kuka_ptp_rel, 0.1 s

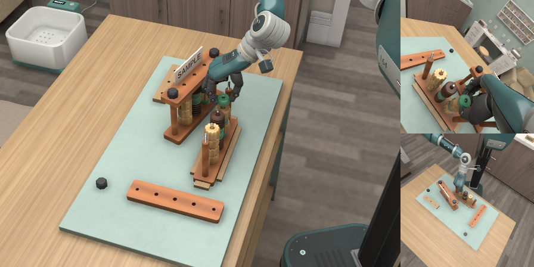R joints 92 66 -115 139 34 -74 95, 422 -187 170, 0 0 -100, 99 -17 0, 26, tips 15 25 124, 24 66 125, 7 65 125, -10 43 56, -22 42 51. Torso joints 761. Base. Camera 671 771 1064, -13 -68 -72, -98 20 0

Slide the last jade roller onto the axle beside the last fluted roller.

PTP_REL {A1 -0.43, A2 -0.12, A3 -0.13, A4 -0.21, A5 -0.52, A6 0.18, A7 0.21}
GRIP(11.3)
